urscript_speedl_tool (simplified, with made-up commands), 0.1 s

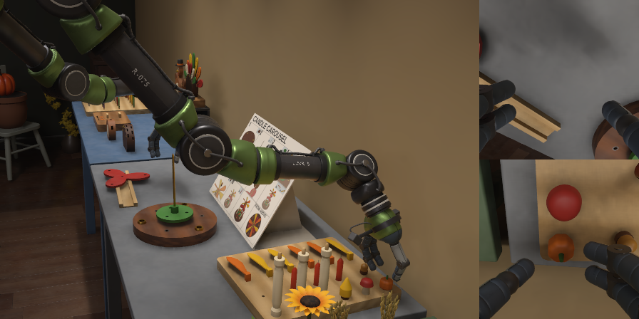R 346 605 1073, 21 97 12, -52 0 86, 43, tips 0 -30 146, 12 29 146, -12 30 146. L -220 555 1673, -6 99 -12, 79 -3 -61, 75, tips 0 47 145, 12 -46 147, -12 -45 147. Base. Camera 685, 1 32 95, 100 -3 0

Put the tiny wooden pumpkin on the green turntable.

right: speedl(in_tool([-0.005, -0.005, 0.068, -0.10, 0.04, -0.06]), a=5)
right: rq_move(168)
right: set_thumb([0.000, 0.000, 0.000])
right: set_index([0.000, 0.000, 0.000])
right: set_middle([0.000, 0.000, 0.000])
left: speedl(in_tool([0.000, 0.000, 0.000, 0.00, 0.00, 0.00]), a=5)
left: rq_move(102)
left: set_thumb([0.000, 0.000, 0.000])
left: set_index([0.000, 0.000, 0.000])
left: set_middle([0.000, 0.000, 0.000])
set_base([0.000, 0.000, 0.00])
